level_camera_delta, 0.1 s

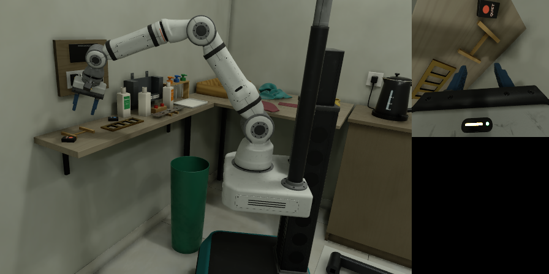R -447 333 1199, -34 92 20, -92 -28 -28, 56. Base. Camera 1231, 2 33 94, 100 -6 0

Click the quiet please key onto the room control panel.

R490517465475507483500 B500500500
